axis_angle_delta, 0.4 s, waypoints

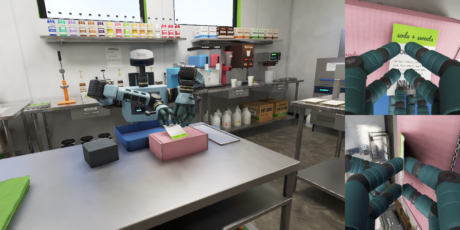R 543 73 119, 90 20 -39, -37 -10 -92, 0, tips 19 -4 130, 19 7 131, -19 5 130, -19 -7 130. L 605 117 140, 6 -16 -98, 38 -91 17, 3, tips 19 10 131, 19 -10 131, -19 -10 131, -19 10 131. Base. Camera 1450 -117 390, -95 21 -24, 23 97 -5

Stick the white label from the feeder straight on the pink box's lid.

right position: -0.4 0.0 -0.9; rotation: -0.17 0.99 -0.02 3.5; thumb: 0.0 1.1 -0.5; index: 0.0 -2.0 -1.1; middle: 0.0 -1.8 -1.0; ring: 0.0 1.6 -0.9
left position: 0.6 -2.8 -3.6; rotation: -0.27 -0.95 0.15 0.4; gripper: 0.4; thumb: 0.0 0.0 0.0; index: 0.0 0.0 0.1; middle: 0.0 0.0 0.0; ring: 0.0 0.1 0.1
base: 0.0 0.0 0.0
